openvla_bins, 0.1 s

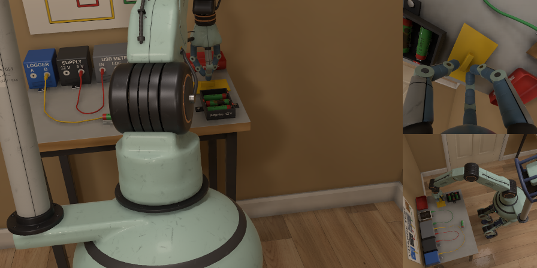R 16 -185 1369, 3 85 53, -13 -52 84, 15, tips 0 -30 147, 7 4 147, -7 5 147. Base. Camera 633, -3 -84 -54

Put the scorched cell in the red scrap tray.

131 131 114 128 128 128 25 128 127 129 128 128 128 128 128 128 128 128 128
